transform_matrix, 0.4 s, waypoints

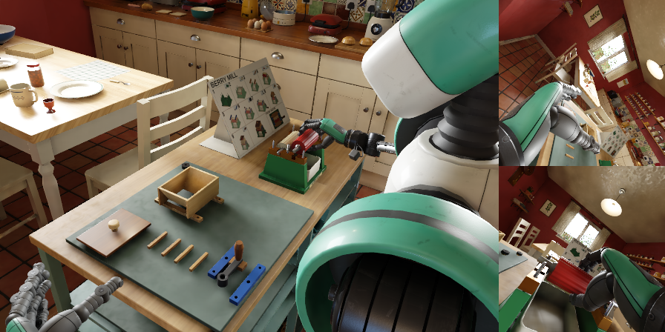R 448 -619 145, 78 3 -63, 63 0 78, 44, tips 15 13 125, 24 72 125, 6 72 125, -10 43 56, -22 42 51. L 410 279 322, 31 -95 8, -95 -30 12, 96, tips 15 12 123, 21 -106 124, 4 -106 125, -13 -107 122, -28 -104 102. Base. Camera 38 479 738, 42 -74 -52, -85 -52 5
right matrix: -0.023 0.626 0.780 0.448 0.999 -0.003 0.032 -0.619 0.023 0.780 -0.625 0.145; gripper: 0.044; thumb: 0.015 0.013 0.125; index: 0.024 0.072 0.125; middle: 0.006 0.072 0.125; ring: -0.010 0.043 0.056; little: -0.022 0.042 0.051
left matrix: 0.087 -0.946 0.312 0.410 0.108 -0.303 -0.947 0.279 0.990 0.116 0.076 0.322; gripper: 0.096; thumb: 0.015 0.012 0.123; index: 0.021 -0.106 0.124; middle: 0.004 -0.106 0.125; ring: -0.013 -0.107 0.122; little: -0.028 -0.104 0.102
base: 0.000 0.000 0.000

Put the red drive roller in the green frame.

right matrix: -0.009 0.623 0.782 0.446 0.999 -0.021 0.029 -0.618 0.035 0.782 -0.623 0.136; gripper: 0.029; thumb: 0.019 0.050 0.115; index: 0.021 0.055 0.121; middle: 0.006 0.056 0.120; ring: -0.011 0.043 0.055
